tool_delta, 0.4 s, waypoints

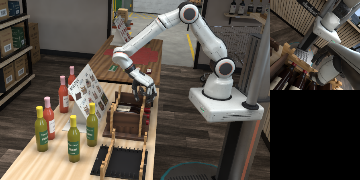R 93 720 1484, 2 100 -1, 100 -2 -7, 37, tips 21 37 176, 34 96 178, 9 96 178, -14 58 93, -31 56 83. Base. Camera 897, 3 41 91, 100 -6 0

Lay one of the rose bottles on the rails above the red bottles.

R500405444519509454539t500480500i500519500m500520500r500500500l501499501 B500500500
